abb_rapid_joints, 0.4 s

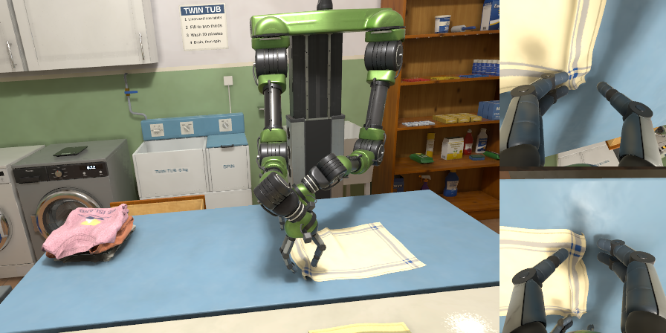R joints 10 30 68 42 -103 83, 646 -239 894, 5 3 -100, 8 -100 -2, 42, tips 0 -30 145, 12 29 147, -12 29 147. L joints -42 13 89 42 -62 131, 431 -226 894, 0 -30 -96, 8 -95 29, 42, tips 0 30 146, 12 -29 147, -12 -29 147. Torso joints 668. Base. Camera 1482 -430 1458, -95 7 -31, 9 99 -6
T_ROB_R: MoveAbsJ [9.5,30.2,68.2,42.0,-103.4,82.8], vmax, fine, tool0;
T_ROB_R: g_MoveTo 42.2;
T_ROB_R: Set_thumb [0.0,-30.3,145.4];
T_ROB_R: Set_index [11.5,29.0,146.6];
T_ROB_R: Set_middle [-11.5,29.0,146.7];
T_ROB_L: MoveAbsJ [-42.3,13.0,89.0,41.8,-61.6,131.0], vmax, fine, tool0;
T_ROB_L: g_MoveTo 42.0;
T_ROB_L: Set_thumb [0.0,30.3,145.9];
T_ROB_L: Set_index [11.5,-28.8,146.7];
T_ROB_L: Set_middle [-11.5,-28.7,146.9];
Set_torso [667.6];
Set_base [0.0,0.0,0.0];

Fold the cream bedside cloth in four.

T_ROB_R: MoveAbsJ [5.3,30.1,75.9,41.8,-105.4,93.1], vmax, fine, tool0;
T_ROB_R: g_MoveTo 42.7;
T_ROB_R: Set_thumb [0.0,-30.6,145.9];
T_ROB_R: Set_index [11.5,29.9,147.0];
T_ROB_R: Set_middle [-11.5,29.1,146.6];
T_ROB_L: MoveAbsJ [-40.1,11.8,99.1,38.3,-71.6,135.5], vmax, fine, tool0;
T_ROB_L: g_MoveTo 42.5;
T_ROB_L: Set_thumb [0.0,30.6,145.9];
T_ROB_L: Set_index [11.5,-29.4,146.9];
T_ROB_L: Set_middle [-11.5,-29.0,147.3];
Set_base [0.0,0.1,0.0];
